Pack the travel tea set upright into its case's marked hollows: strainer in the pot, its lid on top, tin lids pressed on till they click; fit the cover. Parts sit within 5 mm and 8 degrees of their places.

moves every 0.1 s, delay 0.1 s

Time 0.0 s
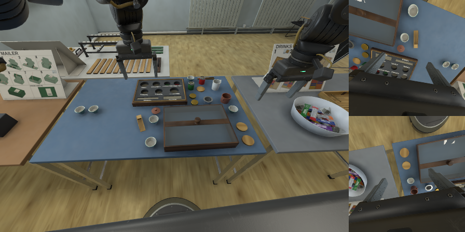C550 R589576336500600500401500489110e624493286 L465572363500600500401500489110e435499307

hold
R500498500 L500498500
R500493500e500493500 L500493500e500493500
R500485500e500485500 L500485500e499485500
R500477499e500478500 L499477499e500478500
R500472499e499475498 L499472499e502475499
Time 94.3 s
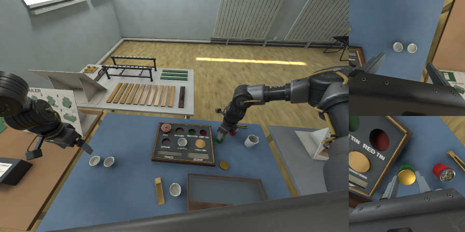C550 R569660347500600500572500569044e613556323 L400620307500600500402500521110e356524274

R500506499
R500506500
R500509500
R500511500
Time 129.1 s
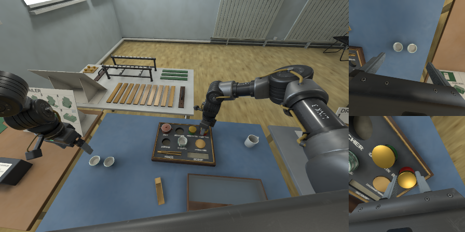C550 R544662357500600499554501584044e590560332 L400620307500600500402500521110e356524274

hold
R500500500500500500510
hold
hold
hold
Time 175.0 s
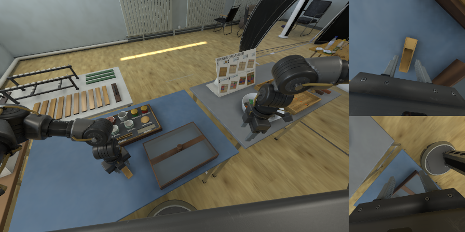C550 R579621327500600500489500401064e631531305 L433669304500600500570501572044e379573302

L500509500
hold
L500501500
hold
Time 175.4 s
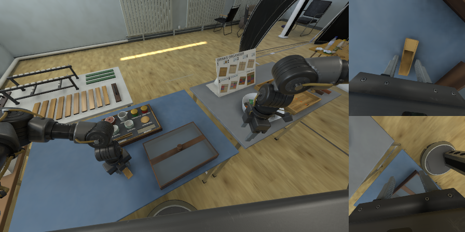C550 R579621327500600500489500401064e631531305 L433671304500600500570500572044e379574302

L500500499500500500480
hold
hold
L500500500
hold
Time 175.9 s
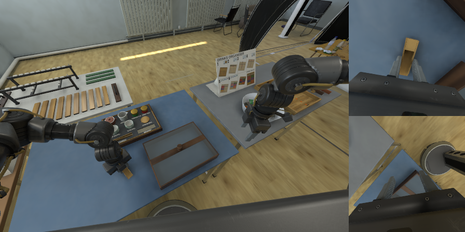C550 R579620327500600500489500401064e631531305 L433671304500600500570500572028e379574302

hold
L500500500500500500495
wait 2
L500492500
L501484502500498500500
L504475512500493500500e503479508
L508471524500486500500e508474512
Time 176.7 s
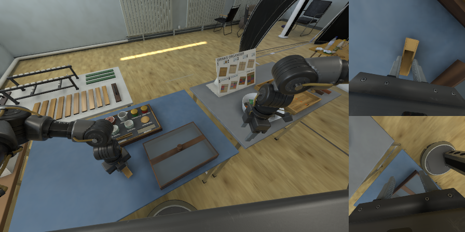C550 R579620327500600500489500401064e631531305 L434666305500600500567500574028e380570303

L513471538500479500500
L517475548500473500500
L519480554500469500500
L519485556500468500500e527487517
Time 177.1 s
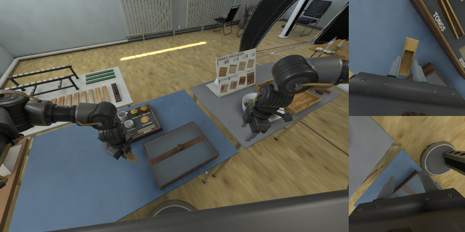C550 R579620327500600500489500401064e631531305 L440656322500600500538500592028e386562309

L520489556500468500500e532484518
L520492557501467500500e538487519
L520495557501467500500e538495516
L520498557501467500500e541503514
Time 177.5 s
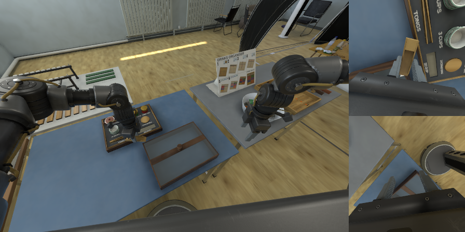C550 R579621327500600500489500401064e631531305 L447653345500600499494501600028e401558316

L518502551501471500500e541508512
L515505545501475500500e541510510
L510513532501481500500e533514506
L507517521501487500500e526513503
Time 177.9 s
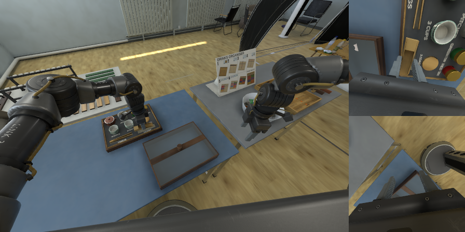C550 R579620327500600500489500401064e631531305 L454654362501600500460501592028e416561320

L503517510
L500515504
L499509500
hold
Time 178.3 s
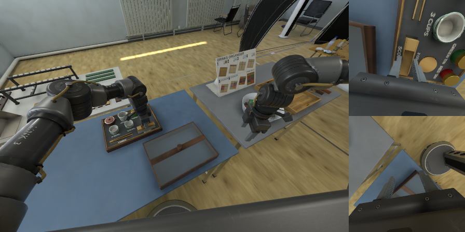C550 R579620327500600500489500401064e631531305 L455660365501600500455500589028e421565321

hold
hold
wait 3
L499503500
L499507499
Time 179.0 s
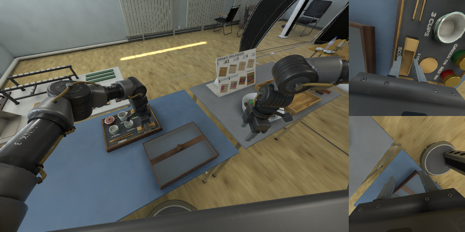C550 R579620327500600500489500401064e631531305 L455661365501600500455500589028e421566321

L499510499
L500511500
L500508500
L500506500
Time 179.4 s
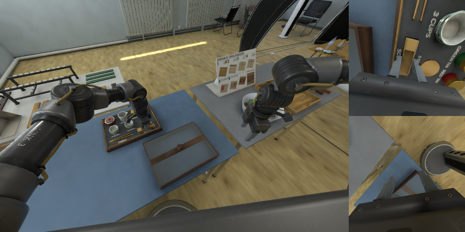C550 R579620327500600500489500401064e631531305 L454664365501600500455500589028e422568320

hold
hold
hold
L500500500500500500510
L500500500500500500509
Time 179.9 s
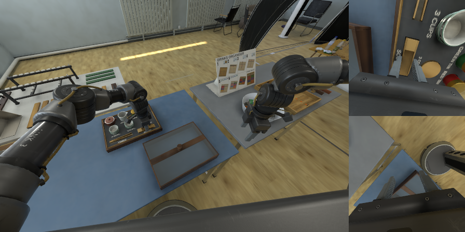C550 R579620327500600500489500401064e631531305 L454665365500600500455500590028e422569320

hold
hold
hold
hold
L500496499
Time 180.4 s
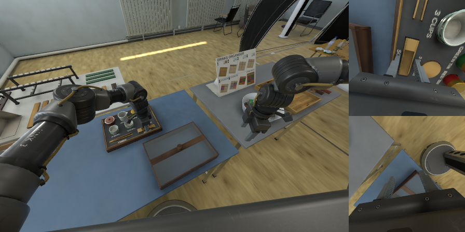C550 R579620327500600500489500401064e631531305 L454665365500600500455500590037e422569320

L500489499
L504480497
L510475492
L522472485500500500507
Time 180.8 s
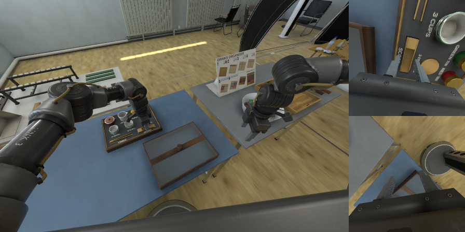C550 R579620327500600500489500401064e631531305 L456659364500600501455500590037e420565321

L533472476500501500500e504477503
L542474470e514471505
L545477466499501500500e520474505
L547480465499501500500e526475504
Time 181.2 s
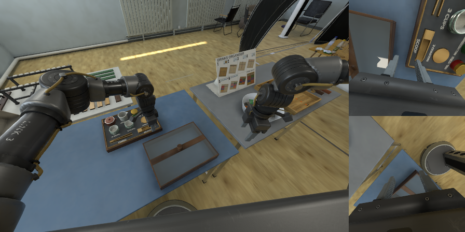C550 R579620327500600500489500401064e631531305 L471649353500600501456499590044e424555322

L547483465499501500500e529479503
L547485465499501500500e532486501
L547488465499502500500e534491500
L547491466e539487498
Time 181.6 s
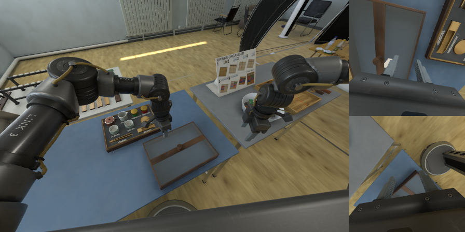C550 R579620327500600500489500401064e631531305 L489642339500600500458500591044e436549323

L545495467e541490496
L537502473500501500500e534498496
L527509480e524507497
L515514489e515511498
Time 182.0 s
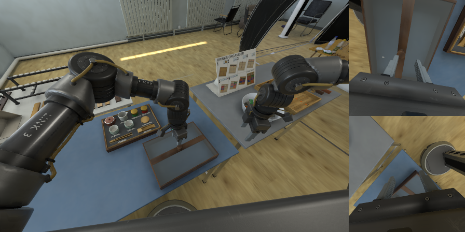C550 R579620327500600500489500401064e631531305 L504643329500600500459500591044e449547321

L506515495e507512500
L501511499
hold
hold
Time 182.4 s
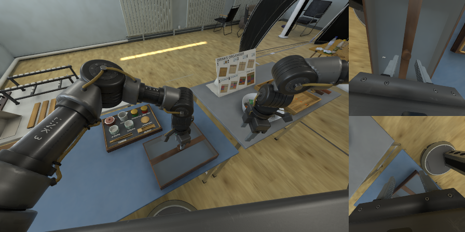C550 R579621327500600500489500401064e631531305 L506647327500600500459500591044e452551321

hold
L501504500
L502509500
L503514501
